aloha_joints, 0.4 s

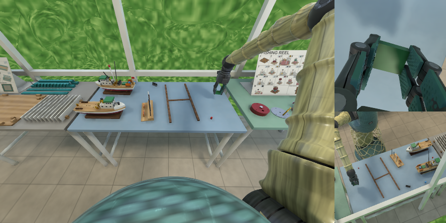R joints 135 30 -1 83 -26 -51 13, 803 -540 891, 0 1 -100, -32 -95 -1, 39. Torso joints 557. Base. Camera 129 -15 1408, 70 -11 -71, -16 -99 0
[2.361, 0.530, -0.013, 1.443, -0.459, -0.892, 0.229, 0.35, 0.557, 0.000, 0.000, 0.000]

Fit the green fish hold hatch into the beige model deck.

[2.359, 0.527, -0.013, 1.442, -0.459, -0.892, 0.230, 0.26, 0.557, 0.000, 0.000, 0.120]
